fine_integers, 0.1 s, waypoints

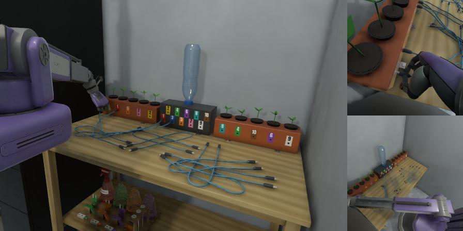R 791 312 37, 44 26 -86, -17 -92 -36, 0, tips 16 37 105, 20 56 103, 7 32 70, -8 28 63, -17 31 56. Base. Camera -312 -573 444, 89 35 -30, 38 -92 5
79144,31248,3706,-27308,3527,-6020,0,1614,3658,10522,1955,5613,10274,703,3206,6968,-753,2839,6334,-1725,3067,5632,0,0,0

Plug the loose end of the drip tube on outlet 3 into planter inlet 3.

79843,31051,3616,-27312,3545,-6002,137,2222,6343,8219,2451,3420,8373,703,3208,6984,-788,2859,6149,-1670,3070,5735,33,64,-2
